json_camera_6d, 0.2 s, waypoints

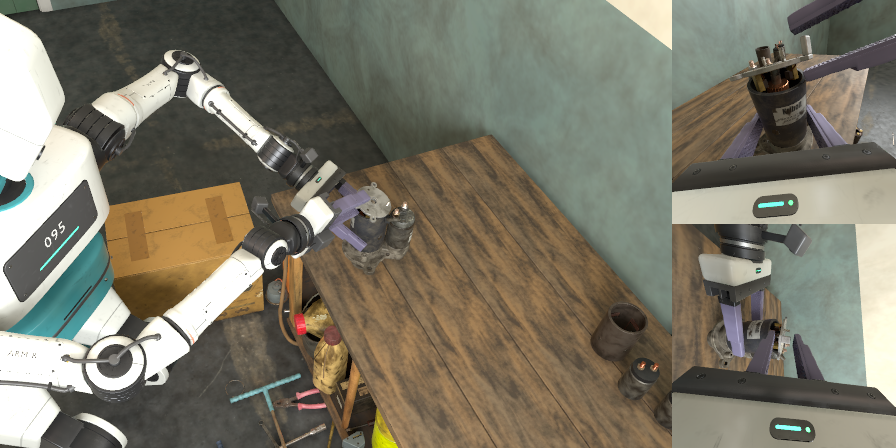R 41 -39 1290, 62 -31 72, 47 -59 -66, 34. L 71 16 1387, 77 64 -1, -52 62 -59, 75. Camera 1141, 5 -67 -74
{"right": {"position": [0.041, -0.039, 1.290], "rotation": [-0.624, -0.750, 0.220, 0.472, -0.586, -0.659], "gripper": 0.034}, "left": {"position": [0.071, 0.016, 1.387], "rotation": [0.372, -0.459, -0.807, -0.517, 0.620, -0.590], "gripper": 0.075}}

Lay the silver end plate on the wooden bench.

{"right": {"position": [0.041, -0.039, 1.290], "rotation": [-0.625, -0.749, 0.221, 0.470, -0.587, -0.659], "gripper": 0.009}, "left": {"position": [0.072, 0.017, 1.389], "rotation": [0.370, -0.457, -0.809, -0.518, 0.621, -0.588], "gripper": 0.063}}
